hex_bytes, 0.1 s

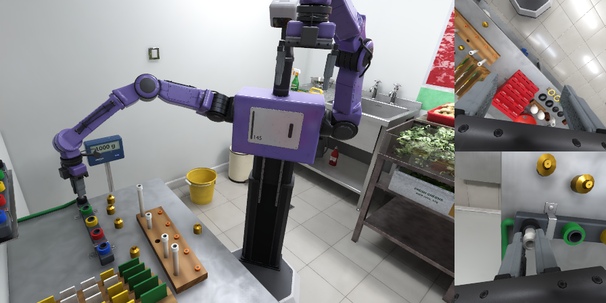R -539 617 854, 0 100 0, 81 0 -59, 18. L 176 122 623, 0 100 0, 96 0 -28, 94. Base. Camera 704, 2 44 90, 100 -4 0

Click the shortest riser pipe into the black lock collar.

8008008007F97F87F58D3800800800800800800000800800800
